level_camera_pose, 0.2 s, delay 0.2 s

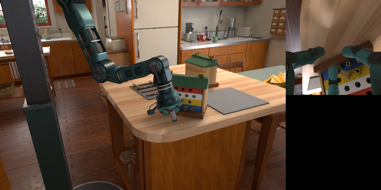R 113 404 791, 22 85 49, -16 -46 87, 36, tips 0 -26 152, 23 13 152, -23 13 153. Base. Camera 1377, -1 37 93, 100 3 0
R528601448522585549484454587036t500500500i500500500m500500500 B500500500

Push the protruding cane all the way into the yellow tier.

R529601448522585549484454587036i500499500m500501500
